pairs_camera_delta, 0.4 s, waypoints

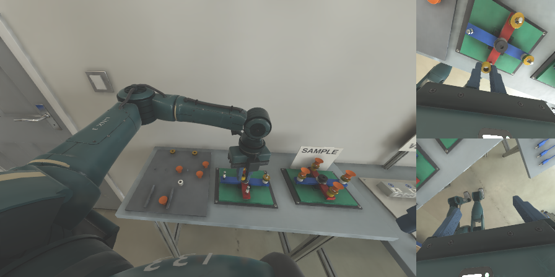R 380 154 206, 0 80 61, 91 25 -33, 110. L 118 128 467, -1 80 60, 99 -7 10, 19. Base. Camera 505, 0 -80 -61

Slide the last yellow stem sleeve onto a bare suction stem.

R: position x=-1 y=+0 z=+0 | L: position x=+21 y=+22 z=-6 rotation rx=-0.1 ry=+0.1 rz=-0.4 grip=-18 | base forward=+0 left=+0 turn_left=+0.0
